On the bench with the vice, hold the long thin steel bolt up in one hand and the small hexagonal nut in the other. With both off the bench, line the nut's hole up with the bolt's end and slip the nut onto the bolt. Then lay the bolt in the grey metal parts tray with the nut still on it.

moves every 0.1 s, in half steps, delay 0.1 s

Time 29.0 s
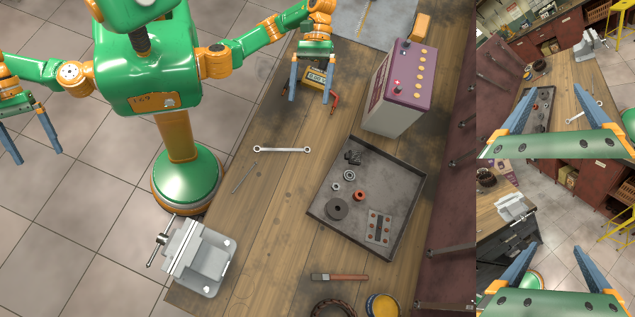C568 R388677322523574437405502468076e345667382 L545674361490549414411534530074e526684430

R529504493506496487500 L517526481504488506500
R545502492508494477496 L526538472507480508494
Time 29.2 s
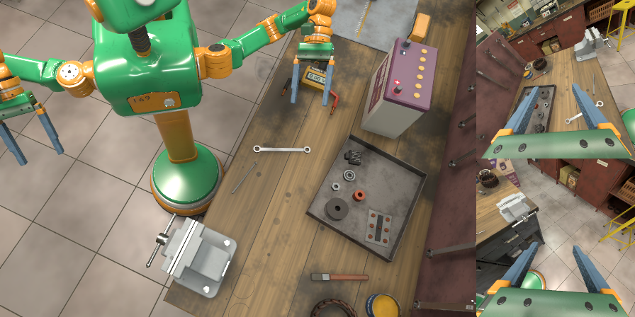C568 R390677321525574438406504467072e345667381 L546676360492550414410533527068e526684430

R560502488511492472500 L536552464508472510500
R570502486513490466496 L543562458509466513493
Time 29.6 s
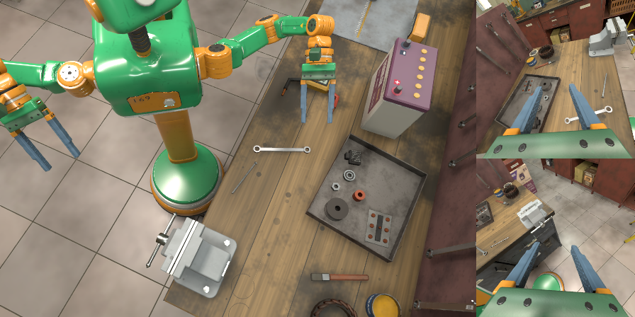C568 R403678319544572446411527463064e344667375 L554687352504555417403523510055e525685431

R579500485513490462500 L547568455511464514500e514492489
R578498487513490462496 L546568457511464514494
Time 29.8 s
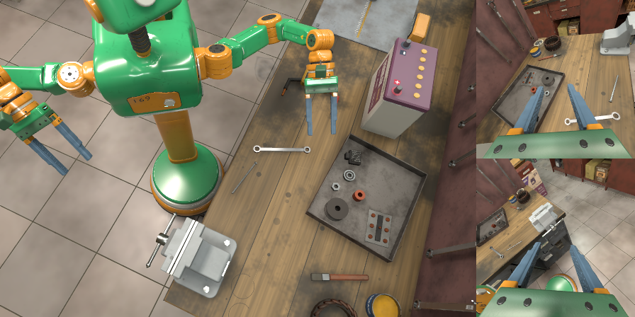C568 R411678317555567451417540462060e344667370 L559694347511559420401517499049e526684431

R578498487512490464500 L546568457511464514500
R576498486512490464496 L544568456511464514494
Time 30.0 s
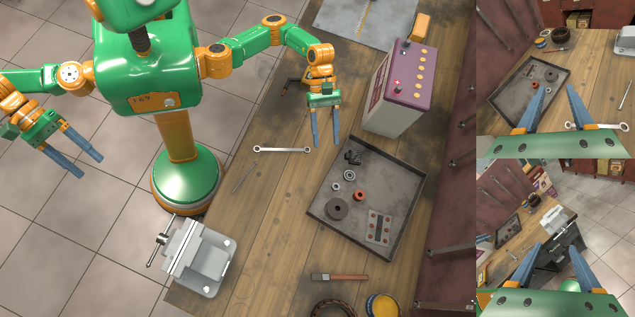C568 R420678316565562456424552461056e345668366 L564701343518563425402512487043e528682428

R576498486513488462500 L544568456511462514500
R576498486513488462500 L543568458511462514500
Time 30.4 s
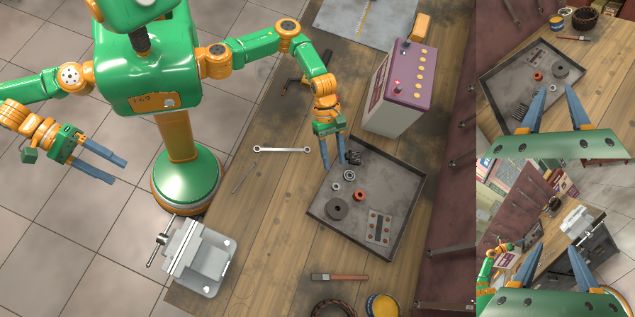C568 R436678313583546468444574462052e347673356 L573716333528572436407504463037e536678419

R571494488511492466500 L531564470507476508500
R566494490510494469497 L521558477504482506500
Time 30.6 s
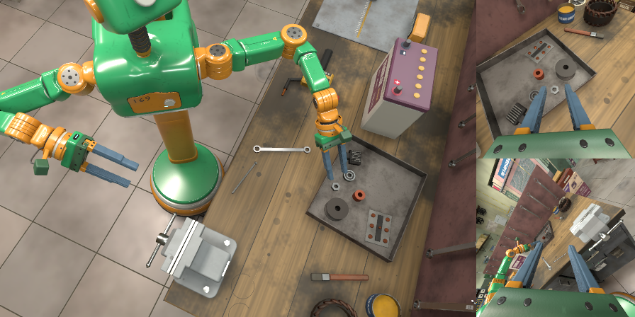C568 R444677311589536472455582465052e349676351 L577723329531575442411501454037e539676413

R552494493507496475497 L513546486501488503500
R535494496504498482500 L504532495
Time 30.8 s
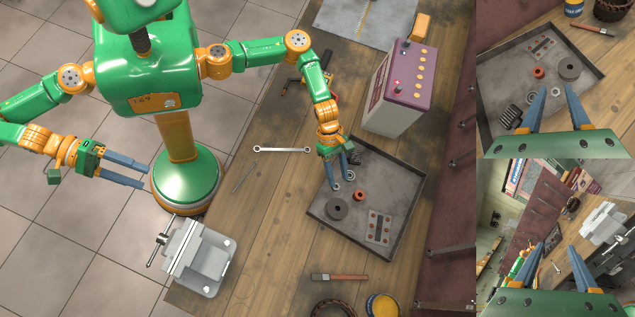C568 R451677310593528476465588467049e353680346 L579729327533577445414500449037e541676408

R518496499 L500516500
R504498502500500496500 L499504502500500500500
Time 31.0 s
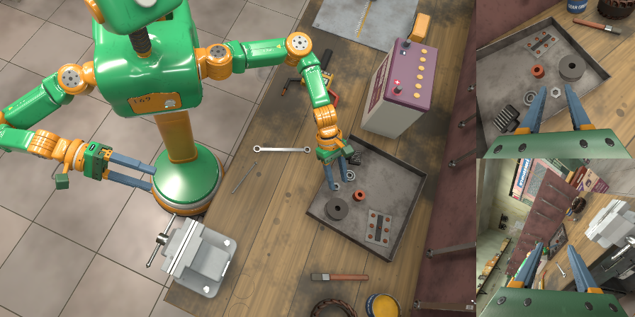C568 R455676309594523477470590468049e355683343 L580732327534577445415500448037e541676406

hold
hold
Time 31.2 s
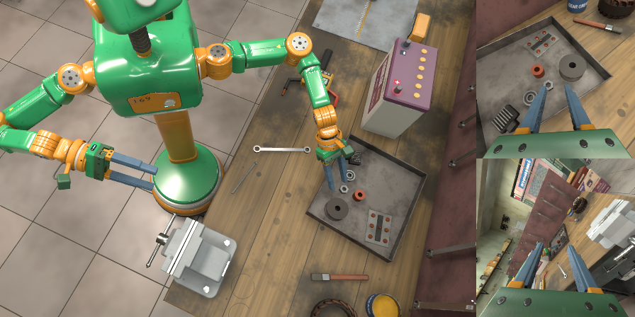C568 R455676309595522477471590468049e355683342 L580732327534577445415500448037e541676405

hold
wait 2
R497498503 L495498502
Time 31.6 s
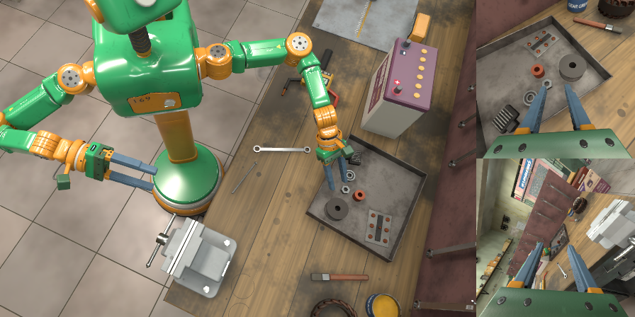C568 R455676309595522476471590468049e355683343 L580732327533577445415500448037e541676405

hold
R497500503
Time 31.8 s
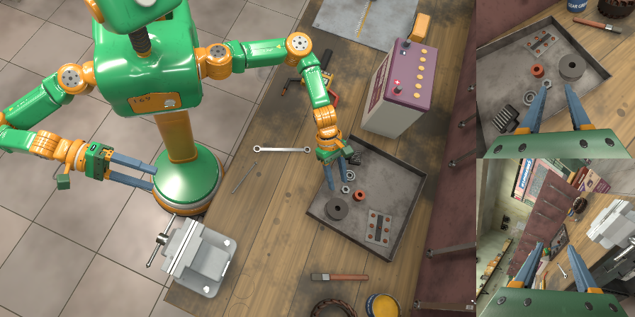C568 R455676309595522476471590468049e355683343 L580732327533577445414500448037e541676405

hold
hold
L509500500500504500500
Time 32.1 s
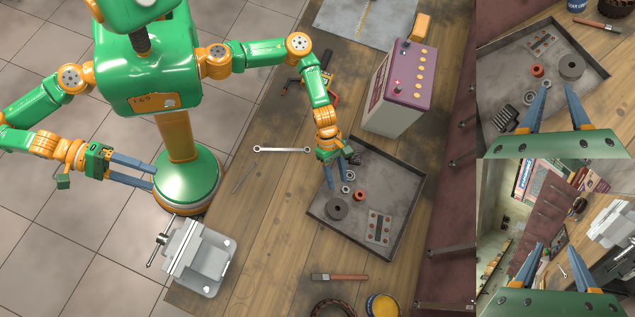C568 R455676309595522476471590468049e355683343 L580732327533577445415500448037e541676406

L521502496500506500500
L532508492500510500500
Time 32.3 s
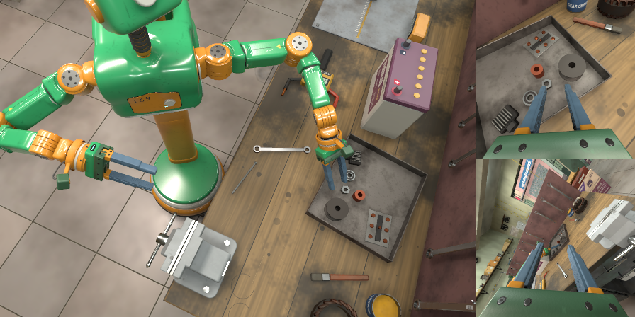C568 R455676309595522476471590468049e355683343 L581732326533577445414500449037e541676405

L535512491500510500500
L527518493500506500500
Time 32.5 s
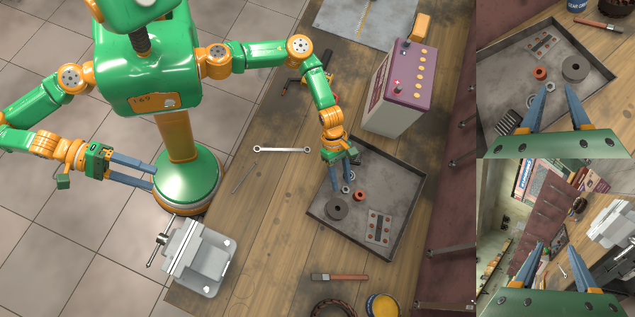C568 R455676309595522476471590468049e355683343 L584733326531577444412500452037e542676403

L515522496
L505520498
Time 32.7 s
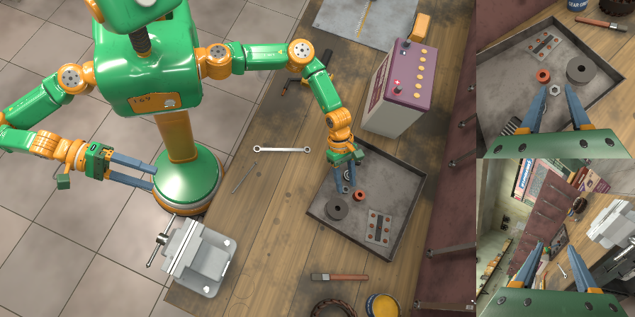C568 R455676309595522476471590468049e355683343 L587735324529577443411499454037e542676399

L501514498498500499500
L497508501
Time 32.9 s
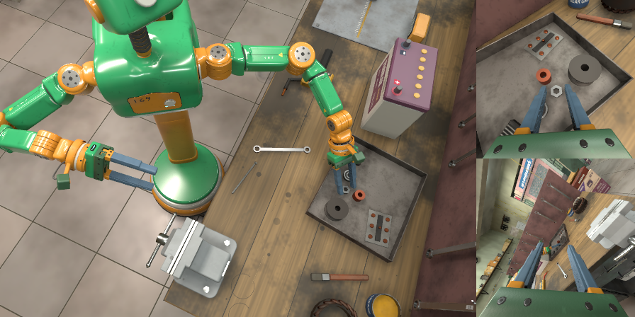C568 R455676309595522476471590468049e355683343 L588738324529577443411500454037e543676398

hold
hold
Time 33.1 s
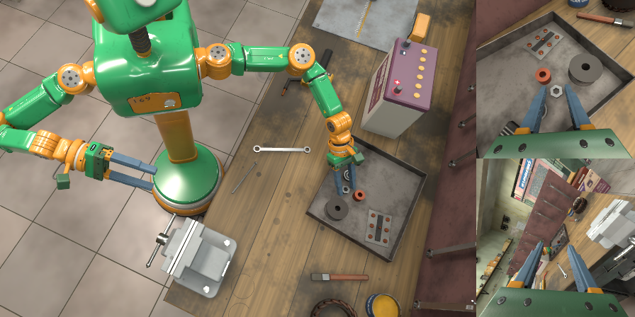C568 R455676309595522476471590468049e355683343 L588739324529577442411500455037e543676397

hold
L497498501500500500463
hold
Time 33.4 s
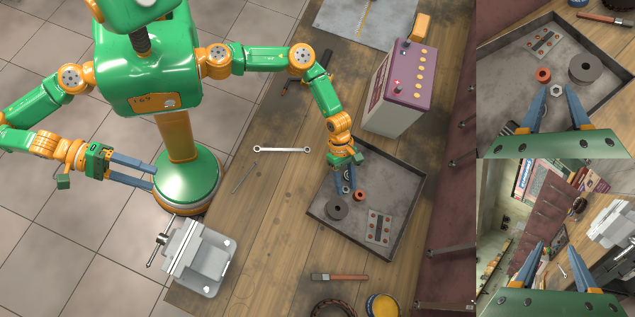C568 R455676309595522476471590468049e355683343 L588739324529577443411500455037e543676397

hold
hold
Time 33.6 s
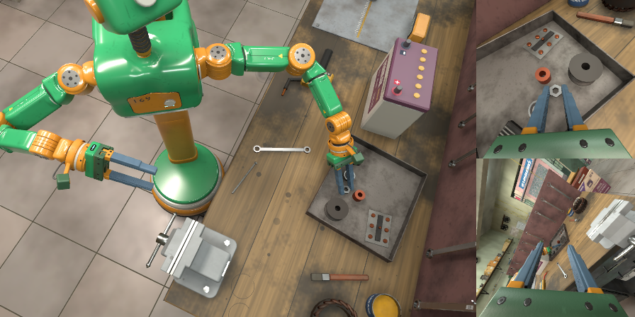C568 R455676309595522476471590468049e355683343 L588739324529577443411499455024e543676397

R501498503 L497494501
R509496500502500496500 L497486503
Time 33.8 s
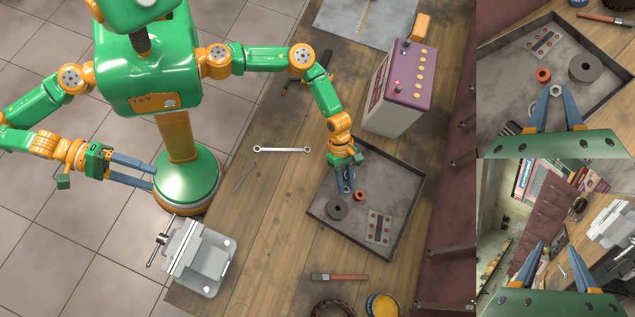C568 R455676309595522476471590468049e355683343 L588739324529577443411499455024e543676397

R523494497502498490500 L495472506
R538492493505498485500 L491458509
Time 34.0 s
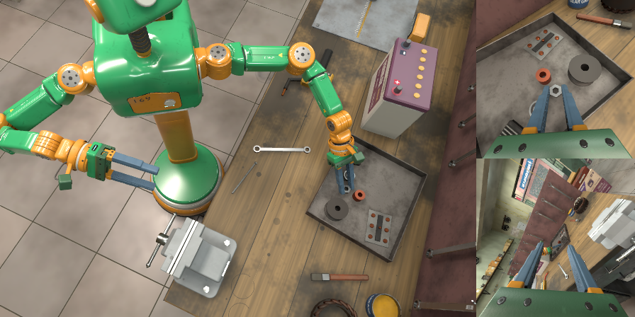C568 R457676309595521477473591468049e356684342 L588737324529577443411499455024e543676398

R554488492505498480500 L483442508497504501500
R570484490507498475500 L467434505492508503500e491504533
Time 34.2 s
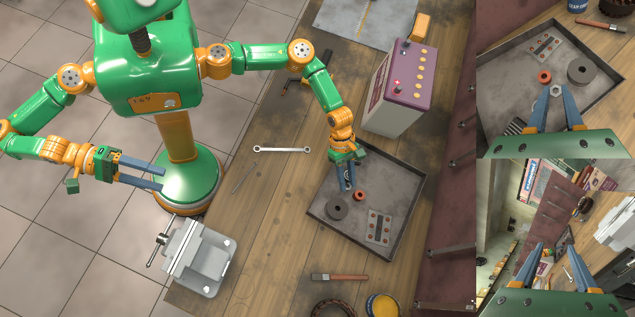C568 R462675308596515478478593470049e359686339 L587732325529577442411499455024e542676400

R575484490509498471500e564536461 L448430498487514505500e493508539
R568486491511498470500 L429432492483518508500e490510537
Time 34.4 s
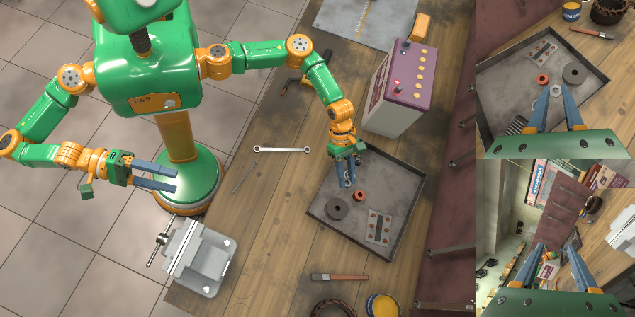C568 R470673307598507480488595472049e365689334 L583725325526575439409497458024e542676404

R553488493513496471497 L413434485480524511500
R539494496517496472500 L403436482477526512500
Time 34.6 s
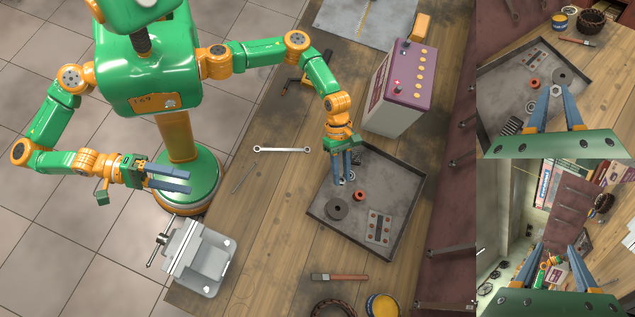C568 R477672306598497481498597476049e372693331 L576718324520572433407492464024e540677408

R528500497519494473500 L399436481475528513500
R518502499520492474500 L399434481475530513500
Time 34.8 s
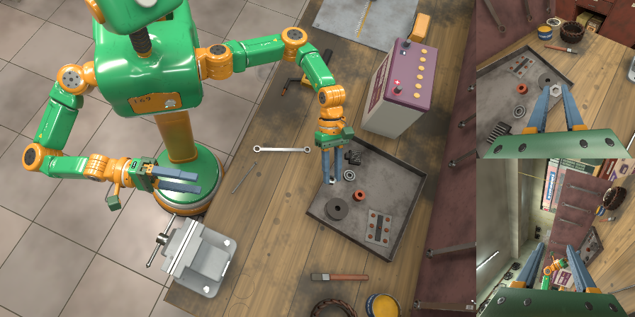C568 R481671305598489483508598483046e377697330 L566712322511566426405486474024e539678412

R512504499521492477496 L399434481475530513500
R510506498521492477500 L396434482475530513500e493514510
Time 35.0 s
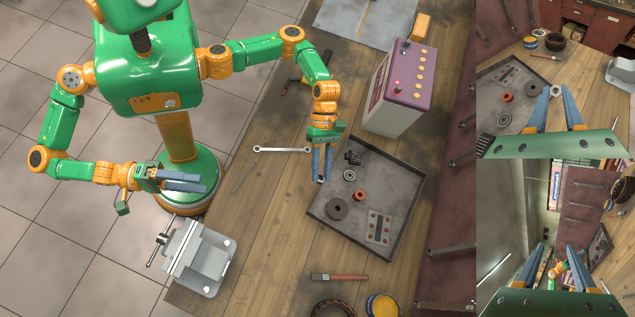C568 R483672305597481485518598490042e379699330 L556705320501560420403481485024e538678414

R510506498521492477500 L396434482474528514500e496516505
R509506500521492477500 L398434483475528513500
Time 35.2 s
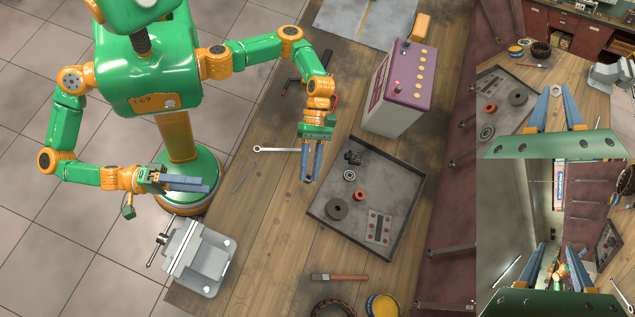C568 R485672305596474486526597499042e382704331 L546698318490552415403476496024e537679416

R508506501521492477496 L397432484473530512500
R508508501521492477500 L397432486473530512500
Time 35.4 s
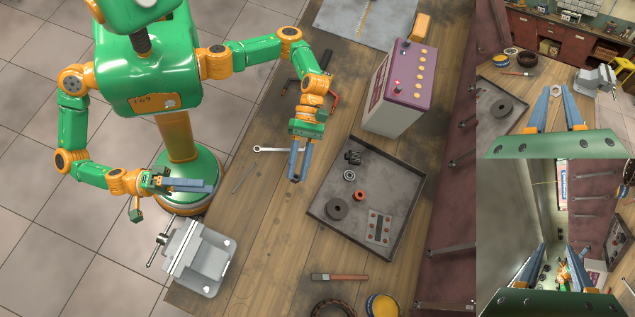C568 R486673305594467487534594507038e388711335 L536691316480544412404472507024e537680416

R507506499520492476500 L397432486475530513500
R507506499520492476500 L397432484475530513500
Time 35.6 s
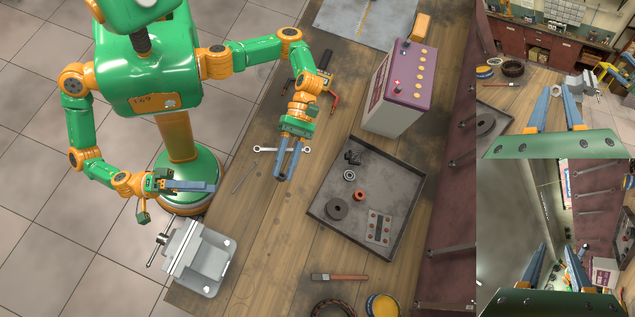C568 R487673305591460487542590516038e394717340 L526684315470535411407470519024e537681416

R511504500519492478500 L399432485474528514500
R512500503517492481500 L402434489474526514500
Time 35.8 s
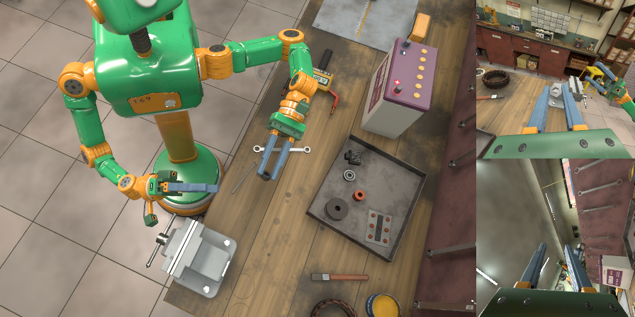C568 R488674305587453486549584523038e400720344 L516678313460526412411468531024e538680413

R512496508516494485497 L411440493475524511500
R515490511511496490497 L426450495481522509500
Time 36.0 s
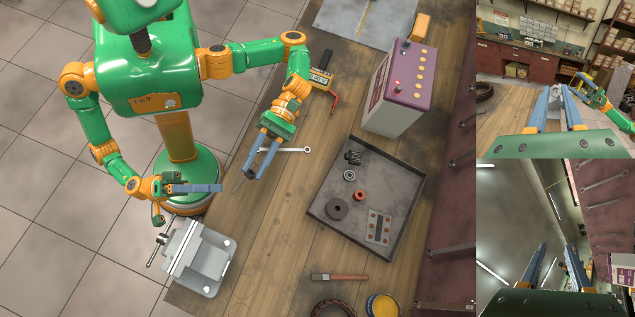C568 R490673305584448486553579530036e405722347 L506671312451516414415468542024e539679411

R516486514507496494500 L447464496486516507500
R514484513 L469478497491508505500
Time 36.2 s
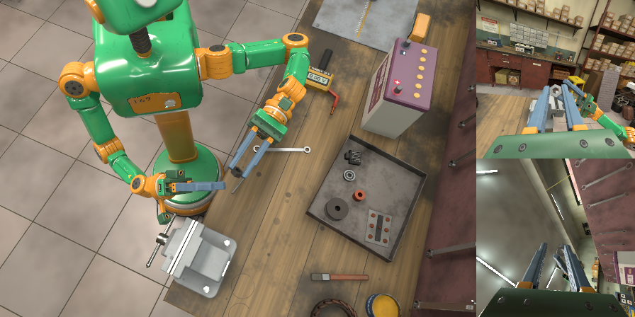C568 R492672306583446485556576533035e407722349 L499666311445510417419468550024e540678408

R510486511501500498500 L483488499495504502500
R507490510
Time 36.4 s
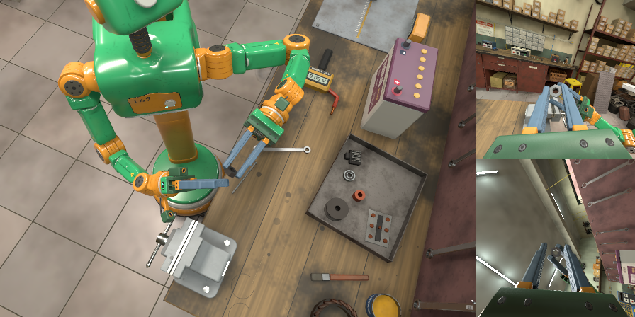C568 R493671307583446485556575534035e409722348 L497665311443507418421469552024e541677406

R501494507
R498496504
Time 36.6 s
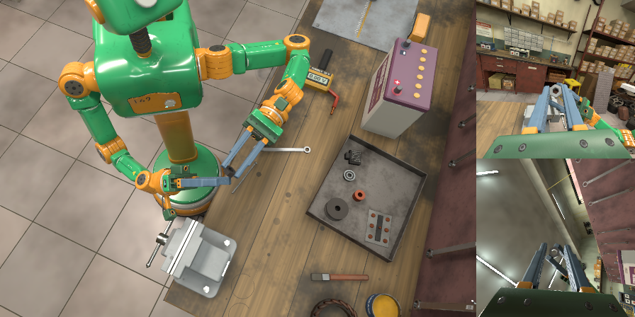C568 R494670308582445485556575534035e409722349 L497664311443507418421469553024e541677406

hold
hold
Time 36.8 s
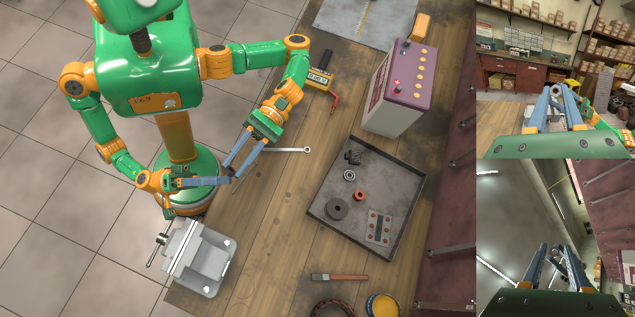C568 R494670308582445485556575534035e409721348 L497664311443507418421469553024e541677406

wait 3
L496498505
hold
hold
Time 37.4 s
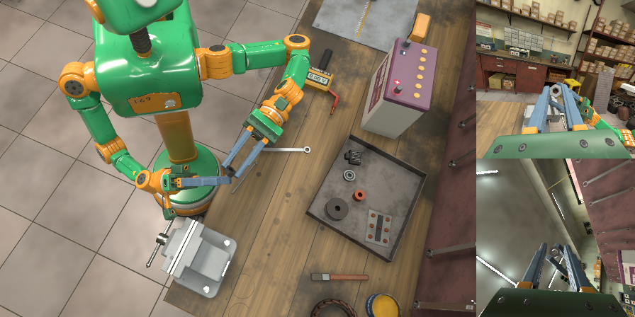C568 R494670308582445485556575534035e409721348 L497664311443507418421469553024e541677406

L495500502
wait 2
R500496504
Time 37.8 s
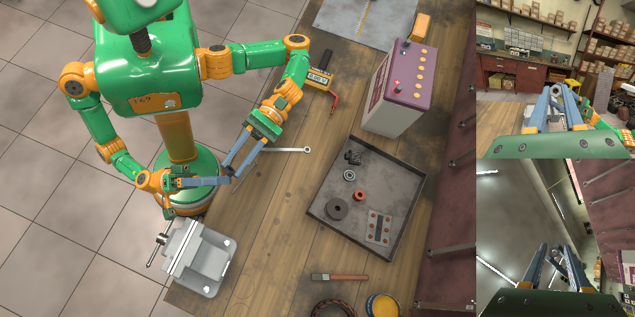C568 R494670308582445485556575534035e409721348 L497664311443507418421469553024e541677406

R501492507
R505490509
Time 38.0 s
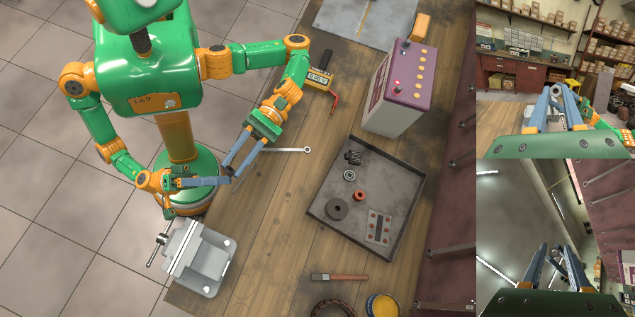C568 R494669308582445485556575534035e409721348 L496664311443507418421469553024e541677406

R505488509501500498500
R507488510
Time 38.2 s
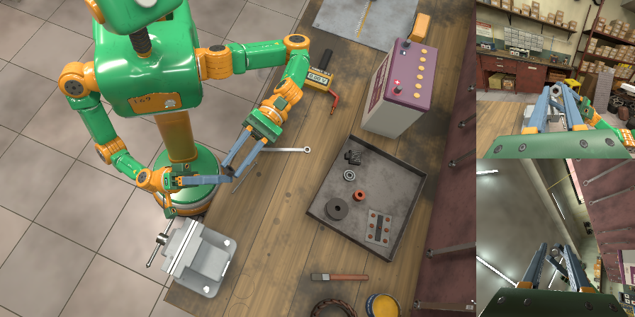C568 R495668309582445485556575534035e410721348 L496664311443507418421469553024e541677406

R506490511
R505492509
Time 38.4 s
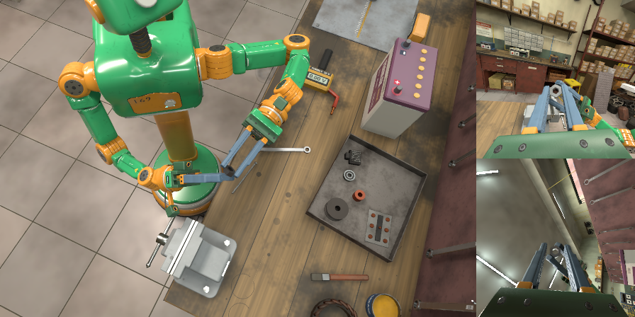C568 R496667309582445485557575535035e410721348 L496664311443507418421469553024e541677406

R502492505
hold
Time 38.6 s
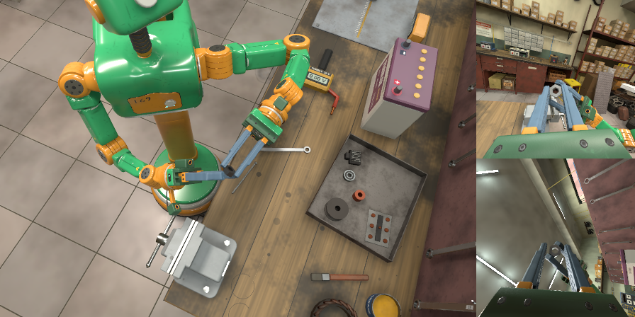C568 R497666310582445485557575535035e411721347 L497664311443507418421469553024e541677406

hold
hold
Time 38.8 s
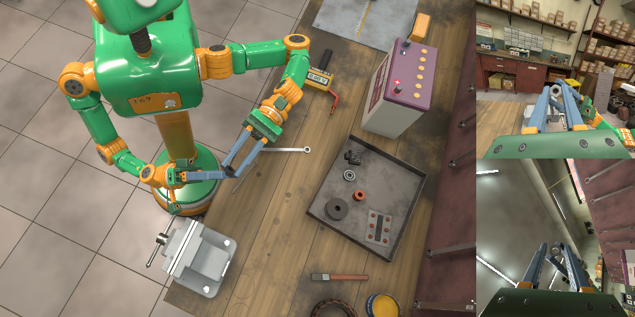C568 R497666310582445484557575535035e411720347 L496664311443507418421469553024e541677406

R497500503500500500465
hold
hold
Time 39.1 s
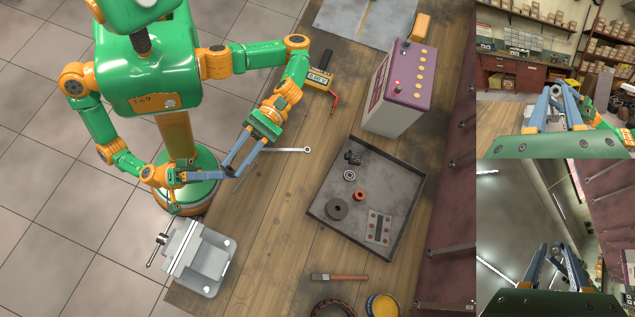C568 R497666310582445484557575535027e411720347 L496664311443507418421469553024e541677406

hold
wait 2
R497498503 L497498501500500500512
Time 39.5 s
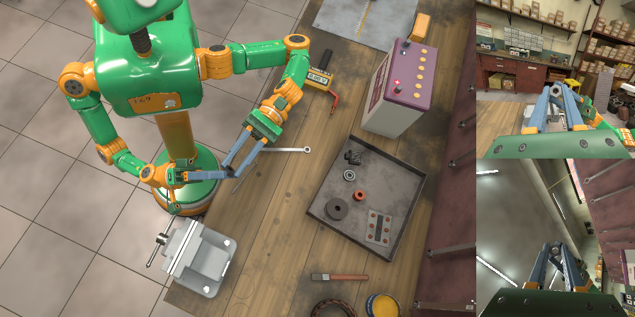C568 R497666310582445484557575535024e411720347 L496664311443507418421469553024e541677406

hold
hold
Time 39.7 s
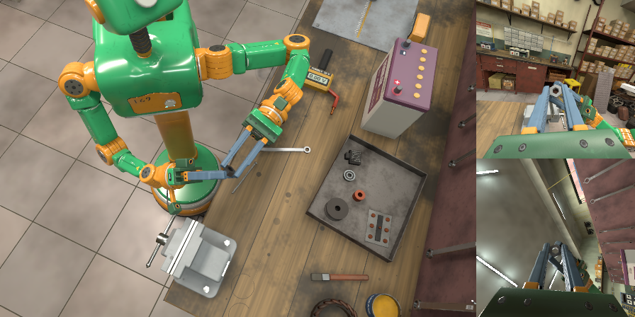C568 R497666310582445484557575535024e410720347 L497664311443507418421469553034e541677406

hold
R497500501 L498498504
R494504499 L501496507
